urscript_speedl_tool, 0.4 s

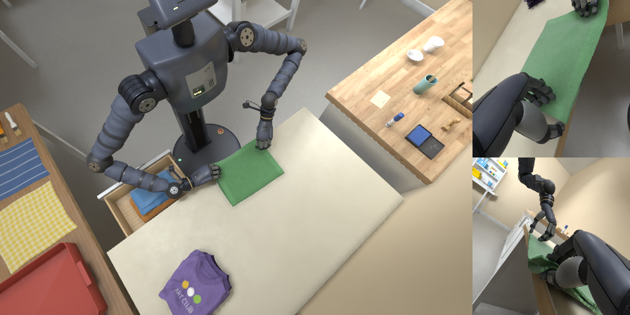R -77 1018 363, 61 71 36, 61 -71 36, 3, tips 17 35 126, 22 54 126, 3 53 127, -13 49 122, -28 49 109. L 133 1014 510, 0 100 -1, 12 1 99, 42, tips 15 -19 124, 21 -76 125, 4 -76 125, -13 -76 122, -27 -78 109. Base. Camera 1839, 2 92 38, 100 -2 0

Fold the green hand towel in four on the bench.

speedl(in_tool([0.000, 0.000, 0.000, 0.00, 0.00, 0.00]), a=5) # right
rq_move(255) # right
set_thumb([0.010, 0.056, -0.038]) # right
set_index([-0.004, -0.031, -0.016]) # right
set_middle([0.002, -0.016, -0.008]) # right
set_ring([0.000, 0.000, 0.000]) # right
set_little([0.000, 0.000, 0.000]) # right
speedl(in_tool([0.000, 0.001, 0.000, 0.00, 0.00, 0.00]), a=5) # left
rq_move(143) # left
set_thumb([0.000, 0.000, 0.000]) # left
set_index([0.000, 0.000, 0.000]) # left
set_middle([0.000, 0.000, 0.000]) # left
set_ring([0.000, 0.000, 0.000]) # left
set_little([0.000, 0.000, 0.000]) # left
set_base([0.000, 0.000, 0.000])
